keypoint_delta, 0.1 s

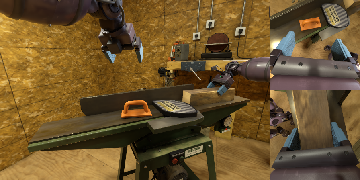R 482 224 744, -66 73 -15, -21 0 98, 74. L -32 0 447, 21 72 66, 95 0 -30, 94. Camera 290, -1 26 97, 100 4 0

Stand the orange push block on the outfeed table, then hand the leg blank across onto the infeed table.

R500504500498500511503500491 L501499501499501500499500500
